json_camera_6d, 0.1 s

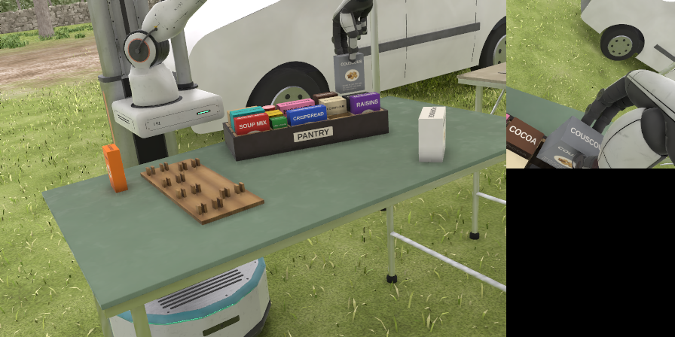R 297 -356 1619, 13 93 35, -20 -32 93, 39, tips 21 36 176, 34 97 177, 9 97 178, -15 61 79, -31 60 72. Base. Camera 491, -12 -93 -34
{"arm": {"position": [0.297, -0.356, 1.619], "rotation": [-0.971, 0.188, -0.149, -0.204, -0.317, 0.926], "gripper": 0.039, "thumb": [0.021, 0.036, 0.176], "index": [0.034, 0.097, 0.177], "middle": [0.009, 0.097, 0.178], "ring": [-0.015, 0.061, 0.079], "little": [-0.031, 0.060, 0.072]}, "base": [0.000, 0.000, 0.000]}

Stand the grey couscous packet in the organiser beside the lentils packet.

{"arm": {"position": [0.300, -0.337, 1.626], "rotation": [-0.971, 0.190, -0.147, -0.202, -0.317, 0.927], "gripper": 0.024, "thumb": [0.022, 0.053, 0.172], "index": [0.033, 0.088, 0.176], "middle": [0.008, 0.089, 0.174], "ring": [-0.015, 0.062, 0.079], "little": [-0.031, 0.060, 0.073]}, "base": [0.000, 0.000, 0.000]}
